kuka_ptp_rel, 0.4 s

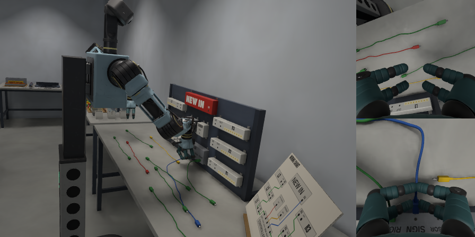R joints 40 13 -63 73 38 -83 -39, 474 -48 45, 5 0 -100, -1 100 0, 0, tips 19 -4 107, 19 6 108, -19 11 108, -19 -11 108. L joints 22 111 -59 131 81 -49 -76, 281 408 172, 3 -1 -100, 29 96 0, 23, tips 19 20 109, 19 -20 109, -19 -20 109, -19 20 109. Torso joints 806. Base. Camera -184 -1214 589, 44 87 -22, 90 -43 9

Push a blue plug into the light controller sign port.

R: PTP_REL {A1 1.09, A2 -1.26, A3 0.14, A4 -2.81, A5 0.34, A6 0.08, A7 -1.08}
L: PTP_REL {A1 0.00, A2 -0.04, A3 0.00, A4 -0.07, A5 0.04, A6 -0.01, A7 -0.07}
L: GRIP(23.9)
